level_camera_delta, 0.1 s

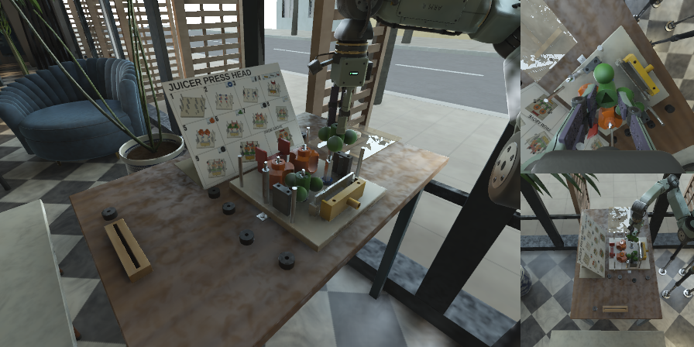R 186 231 578, 0 100 0, 0 0 -100, 34. Base. Camera 422, -1 54 84, 100 1 0

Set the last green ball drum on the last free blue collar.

R491515495500501500490 B500500500
